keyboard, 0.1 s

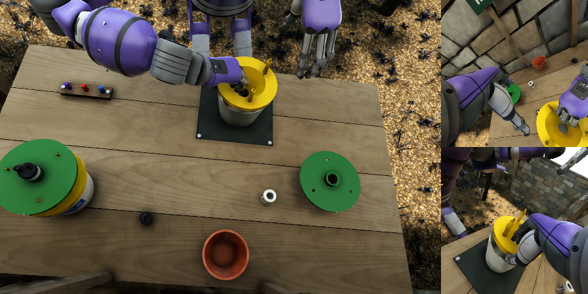R 62 582 407, 12 98 18, 94 -17 29, 33, tips 16 21 124, 20 70 126, 4 69 125, -12 73 121. L 183 399 369, 0 100 0, -19 0 98, 96, tips 15 12 123, 21 -106 124, 4 -106 125, -13 -107 122. Base. Camera 751, 8 93 36, 100 -9 0

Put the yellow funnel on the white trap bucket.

R> f6 w1 x15
